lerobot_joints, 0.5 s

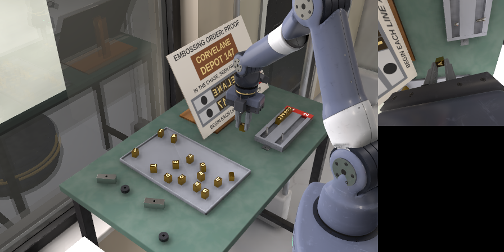R joints 42 38 94 1 47 -120, 382 -291 78, 1 0 -100, -97 23 -1, 19. Torso joints 551. Base. Camera 212 780 874, 25 -76 -60, -95 -30 -2
{"j1.pos": 42.4, "j2.pos": 38.5, "j3.pos": 93.7, "j4.pos": 0.8, "j5.pos": 47.4, "j6.pos": -119.9, "grip.pos": 18, "t1.pos": 550.8, "forward.pos": 0.0, "left.pos": 0.0, "turn_left.pos": 0.0}

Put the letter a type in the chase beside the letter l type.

{"j1.pos": 59.6, "j2.pos": 42.2, "j3.pos": 88.6, "j4.pos": 0.0, "j5.pos": 48.9, "j6.pos": -128.8, "grip.pos": 13, "t1.pos": 550.8, "forward.pos": -0.1, "left.pos": 0.1, "turn_left.pos": 0.0}
